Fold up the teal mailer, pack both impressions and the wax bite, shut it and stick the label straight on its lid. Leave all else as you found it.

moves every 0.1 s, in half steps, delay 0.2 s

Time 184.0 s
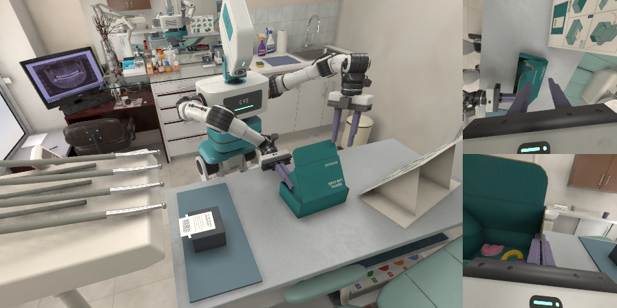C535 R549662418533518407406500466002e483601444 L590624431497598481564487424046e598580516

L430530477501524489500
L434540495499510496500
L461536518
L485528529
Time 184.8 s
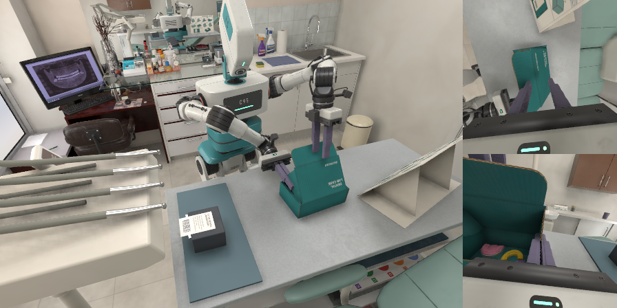C535 R549662418533517407406500466002e483601444 L572633429506598483533481407045e592580511

L500548506
L501542502
L503538495
L506536490
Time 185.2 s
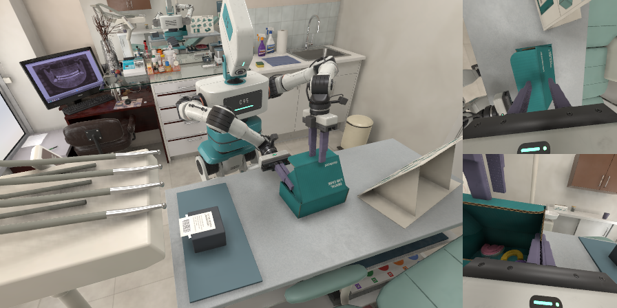C535 R549662418534517407406500466002e483601444 L571641432506598483533482407046e596582512

L506534490
L506532490
L506530490
L504524491
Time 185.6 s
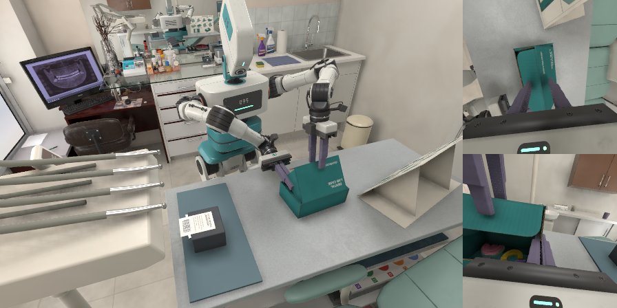C535 R549662418533517407406500466002e483601444 L571646431506598483533482407046e596584511

hold
hold
L501506498
hold
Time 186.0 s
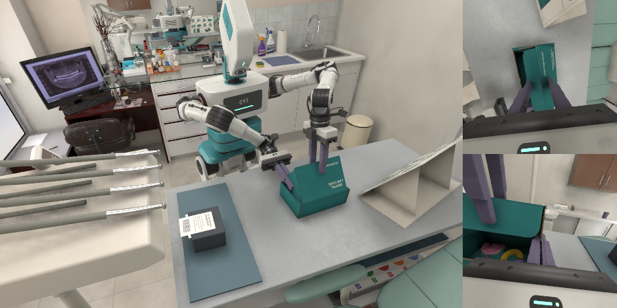C535 R549662418533518407406500467002e483601444 L572650430506598484533483407047e596586510

hold
R500502500502500499532
hold
hold
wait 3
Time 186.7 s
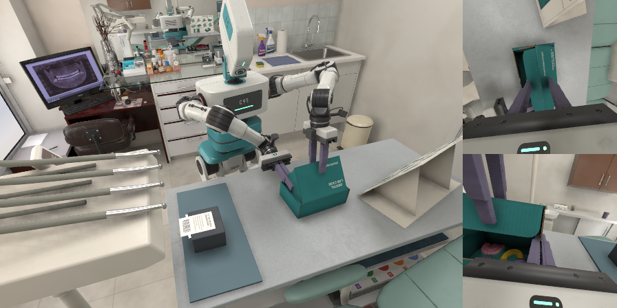C535 R549662418533518407406500467012e483601444 L572650430506598483533482407047e596586510

hold
R502498499500498500500
R503496505
R496494524
R487492543
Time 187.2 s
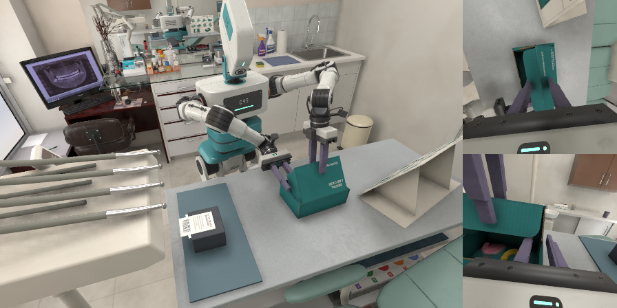C535 R549662418534519408406500466034e483600444 L572650430506598483533483407047e596586510

R479490555e515496510
R475490554502500501500e513492511
R471496530512496505500
R466506503523490510500
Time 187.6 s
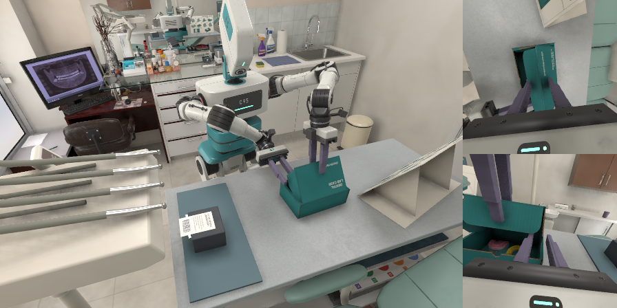C535 R546661426534519408406500465034e485600445 L572650429506598484533483407046e596586510

R463510485530488513500
R468512482530488513500
R487514474529488515500e412468480 L503510503491498496500
R504514470526488514500e429476490 L502518508481496493500
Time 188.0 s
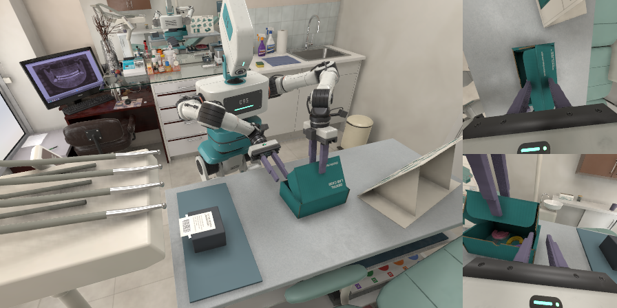C535 R539661429538534414408500460034e473594441 L572650429506598483533483407047e596586510

R509520481517494508500 L502524514473498491500
R504528493507498502500 L500528516468498488500
R502520499 L498532517468498488500
L494534518473500491506
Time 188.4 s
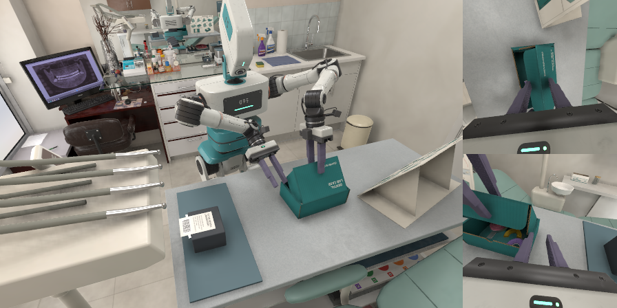C535 R538664424540552425412500453034e459590438 L572653431511595471533469411047e601585516

L493534519e510496516
L493532520502500501500
L494526516520500507500
L495518512534500512500
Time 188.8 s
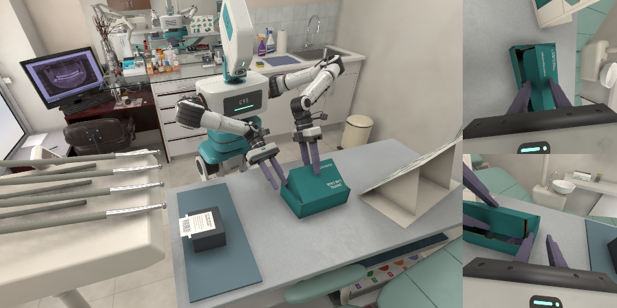C535 R539666424541552425412501453034e459592437 L571659435517587453530450419048e606583523

L496516509541500514500
L496516509541500516500
L496516507537500515500
L497516505532500512500
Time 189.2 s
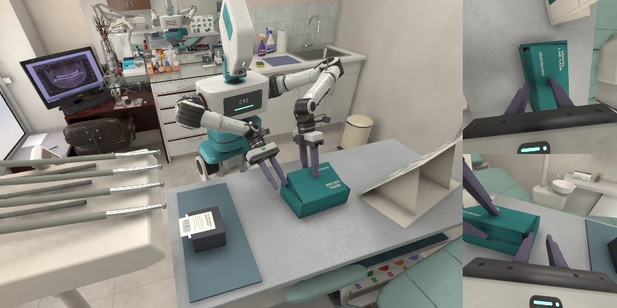C535 R539666424541552425412501453034e459592437 L570663438511595472533470411053e604586518

R498506499 L497516503525500510500
R498504499 L499516502519502507500
R493492498 L498516501512502505500
R484474494 L498516501
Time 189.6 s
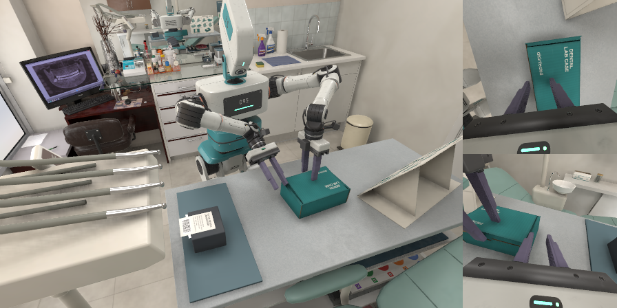C535 R539666424541552425412501453034e459592437 L569666439503600493535493407053e600591510

R465456486e448466506 L498510501
R452450482
R463468487 L496502509500500500500
L491502521
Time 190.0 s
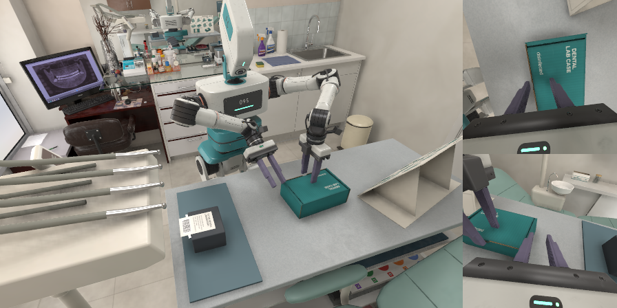C535 R535661423540553425412500453034e453588438 L569669440500600500535500406053e599593508

R500500500 L488502534
R502500499 L483502546
L478500556e518482528
L477500560
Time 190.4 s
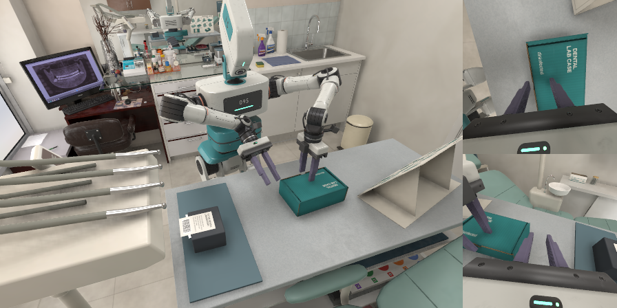C535 R530657421540553425412500453034e446585438 L568669444500600499535499406053e601592511

L480500559
L481500555
L483502544
L487498530
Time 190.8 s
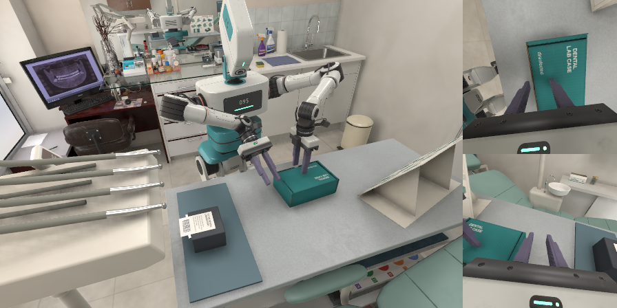C535 R530657421540553425412500453034e446585438 L563669454500600499535499406053e605589517

L494486516
L498470507
L498448501
L500434500e490470511
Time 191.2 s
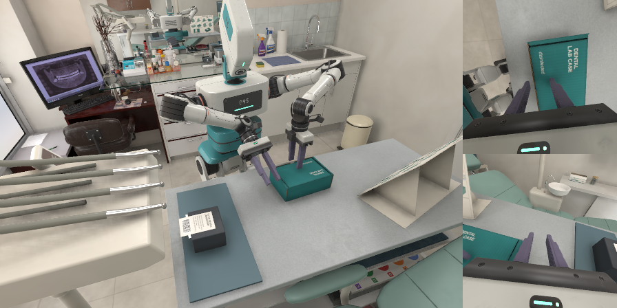C535 R530657421540553425412500453034e446585438 L560668463500600500535500406053e607587521

L500454500
L500484500
hold
hold
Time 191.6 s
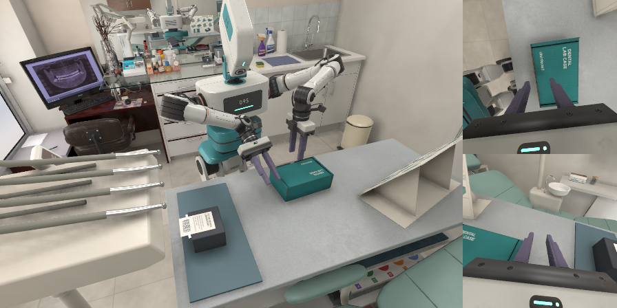C535 R530657421540553425412500453034e446585438 L560657463500600500535500406053e606582523

hold
L502500501 B500500498
R496500499 L505500503 B500500496
R491500498500502500500 L505500503500498500500 B500500493
R489500497 L505500505 B500500489
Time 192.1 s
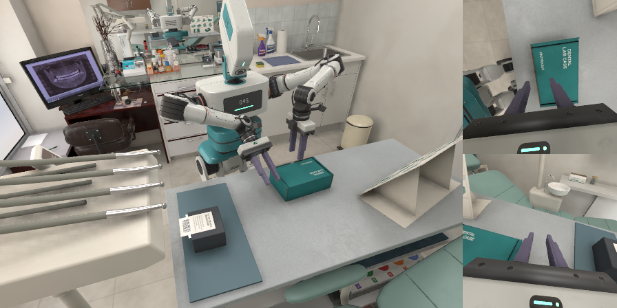C535 R530657421540553425412500453034e446585438 L560657463500600500534500406053e606582523

R488500495500502500500 L508500506500496500500 B500500486
R488500495500504500500 L511500510500496500500 B500500484
R489500499 L516500512500496500500 B500500482
R492500500 L518500514500494500500 B500500481
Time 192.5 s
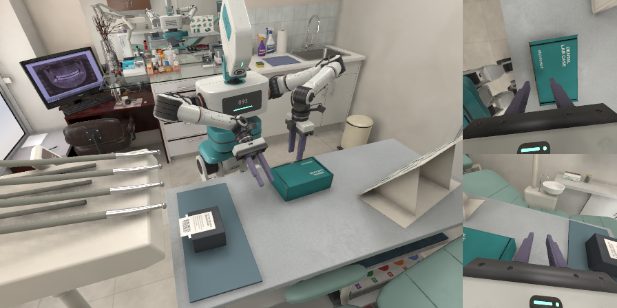C535 R523657419536553423409500458034e441586440 L559657462500600500533500406053e606583521

R493500498500502500500 L521500515500492500500 B500500479
R493500498 L522502519500492500500 B500500478
R496500499 L524502519500492500500 B500500478
R496500499 L524500521500492500500 B500500478
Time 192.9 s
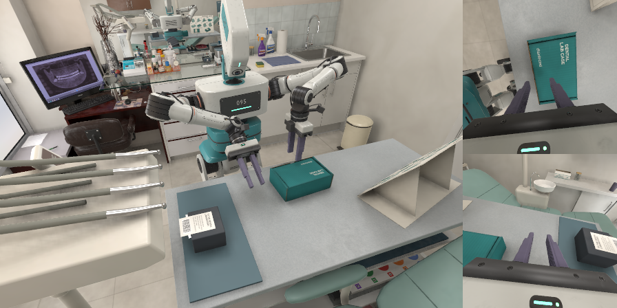C535 R514657417531553421407500464034e434586443 L558657461500600500532500405053e607583518

L526498520502492499500 B500500478
L526500520502492499500 B500500479
R502500499 L524500519500492500500 B500500480
R504500501 L524500521499492498500 B500500482
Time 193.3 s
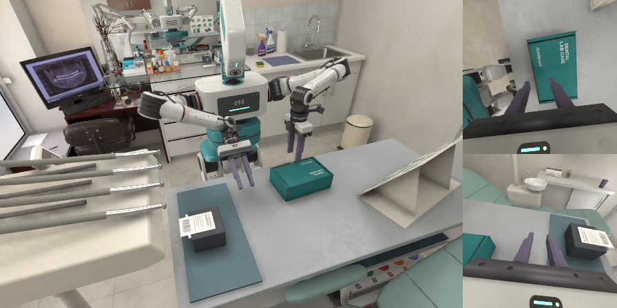C535 R504657416525553419404500471034e426586447 L557657461500600500531500405053e610584515

R506500500 L524500519499492498500 B500500484
R508500500500498500500 L521500517500492500500e512498524 B500500486
R511500501 L518500514 B500500489
R511500501500498500500 L516500512500496500500 B500500492
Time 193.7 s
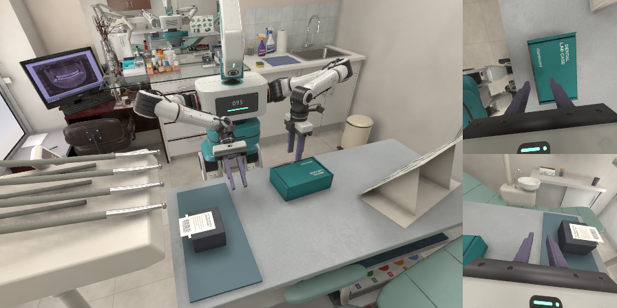C535 R498657415520553417403500476034e421586451 L558657461500600500532499405053e612585513

R513500501500498500500e510494499 L513502511502494499500 B500500496
R513500501500496500500e511492501 L511500510
R511500501e508496500 L508500508500498500500
R508500500 L505500505
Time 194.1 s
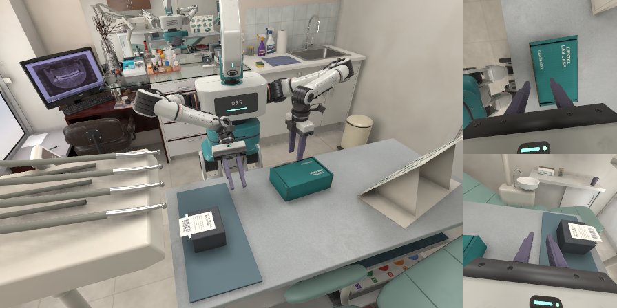C535 R498657415520553418403500476034e420586452 L559657462500600500534500406053e613585514

hold
hold
R496500499499498502496 L500496500500498500460
R471498491497490519500 L506478500499486502460
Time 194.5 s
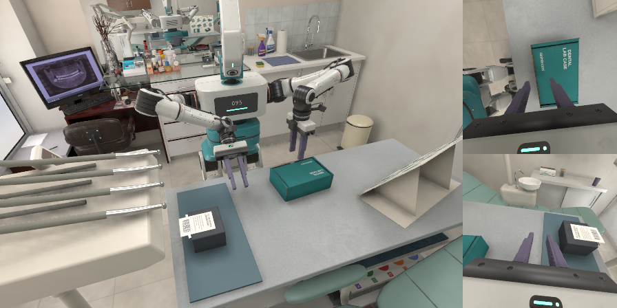C535 R499657415521553418403500475034e422585452 L561657463500600500535500406053e614585516

R444498484495482536500 L512460499497474505460
R431496481493480545500 L515464500496460507460
R430496479489480546500e442496522 L516478500496450507479
R432496479488478547500e434518517 L520486499494444508500
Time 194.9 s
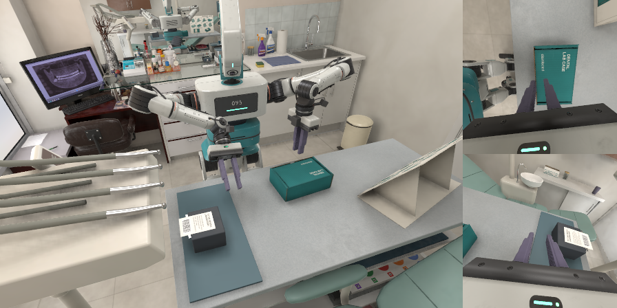C535 R491657413519554418407482467030e416583455 L562651463498600498547499412013e615584518

R432496477485478545500e428532517 L520488497494444508500
R432494477483478546500e428538519 L522490496493446506500
R432492477483480544500e428542525 L524492496491446504500
R432492477480480542500e424548533 L524494498491444504500
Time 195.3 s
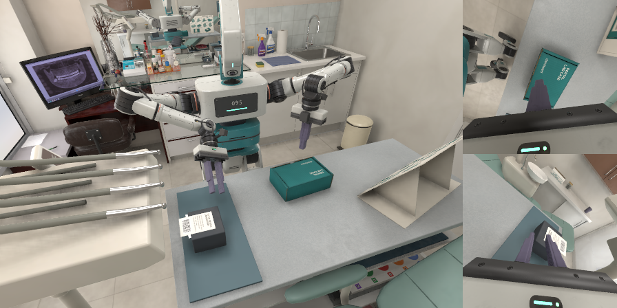C535 R478656409515552416423453457030e401585459 L566648463494600493576500435000e618585525

R434494478478478543500e421556539 L527494499491444504500
R434492476476478542500e420562550 L526494497490446503500
R434492478473478540500e418568565 L526494497490446501500
R436494478473478538500e423574576 L528494497490444501500
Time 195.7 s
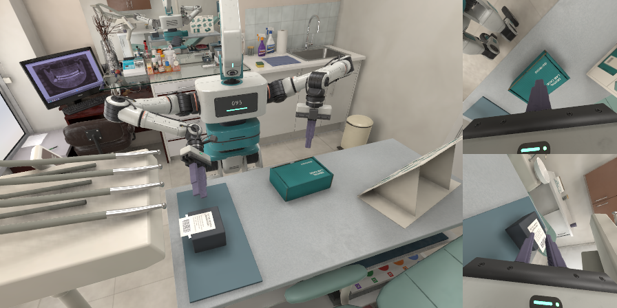C535 R461654403514543411454423456030e385596466 L572647462495598482597500476000e621586532

R440500477471478539500e436578579 L527494499490448501500
R450518476469478537500e452566569 L516496498494468500500
R462540481470480535500e473548546 Le500498500
R480560487478486525500e495534512 L502500499e500498500
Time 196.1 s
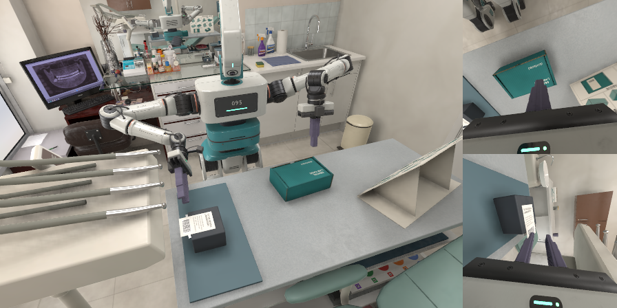C535 R449653399518530406482407467030e368612482 L577645462502597475599501511000e622587537

R496568491487490514500e508524483 Le498496501
R503546495493494506500e510514483
Re504506493
hold
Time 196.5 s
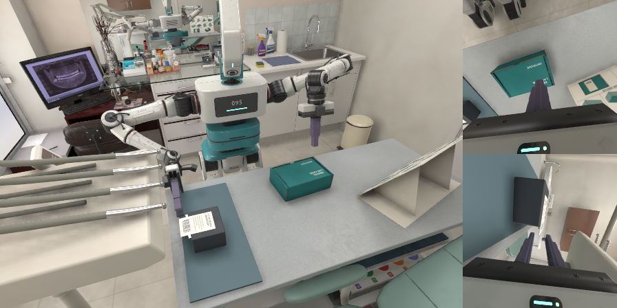C535 R444666395524518405504402483030e366620486 L578645462504597474599500516000e622586538

hold
R510500466e515502477
R518500435e526502456
R516500442e523504463
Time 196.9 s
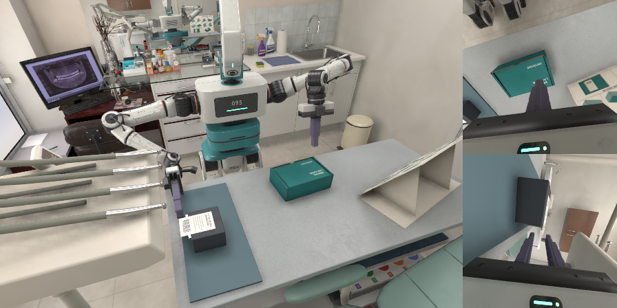C535 R444667395524517405504402483030e366621485 L578645462504597474599500516000e622586538

R509500464
R502500485
hold
hold
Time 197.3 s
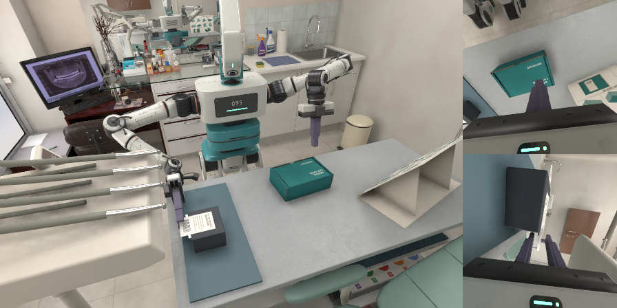C535 R447667384525517405504402483030e370621478 L578645462504597475599500516000e622586538

R500500500500500500470
hold
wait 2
R501500502
hold
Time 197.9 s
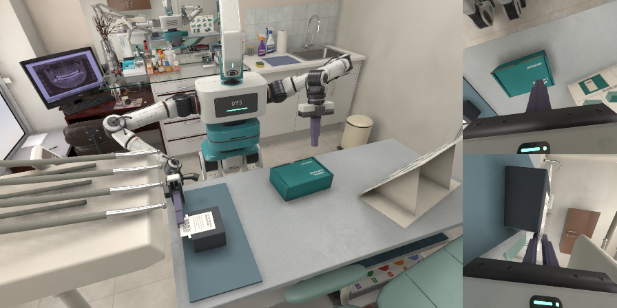C535 R447667383524517405504401483002e371621478 L578645462504597474599500516000e622586538

hold
R501494502
R502486501
R505476503
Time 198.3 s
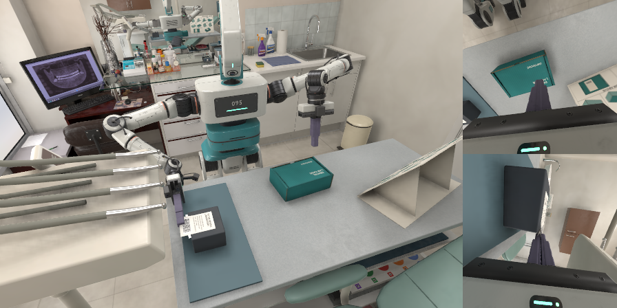C535 R447666383524517404504401484000e371621478 L578645462504597474599500516000e622586538

R507470502
R509464504
R507458504
R502450501
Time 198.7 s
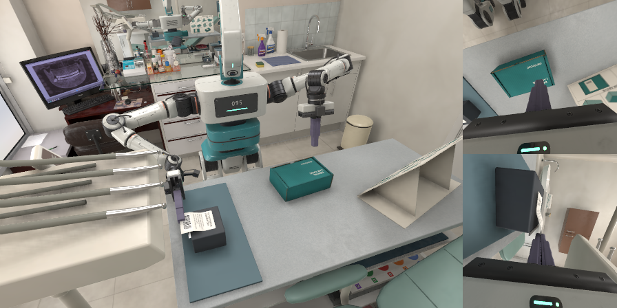C535 R448661384524517405504402483000e370620478 L578645462504597474599500516000e622586538

R498450499
R498466499
hold
hold
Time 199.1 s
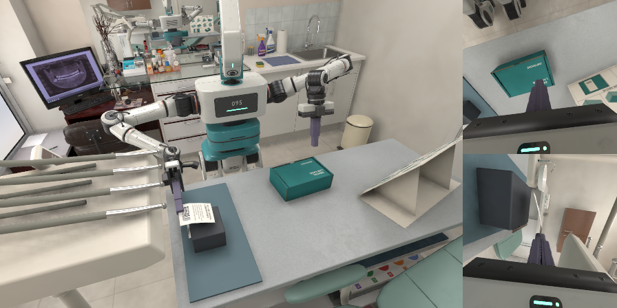C535 R449651384524517405504402483000e368618481 L578645462504597474599500516000e622586538

hold
hold
hold
R499502498
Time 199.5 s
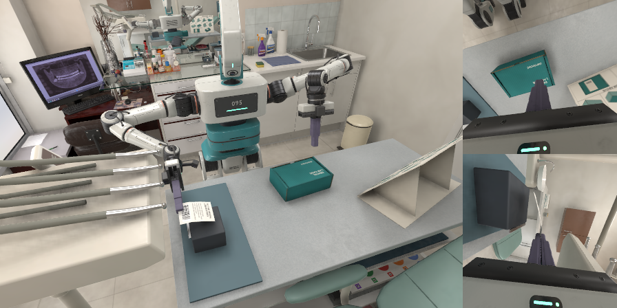C535 R449651384525517405504402483000e368618482 L578645462504597474599500516000e622586538

hold
hold
hold
R551496497503484503500e513488480
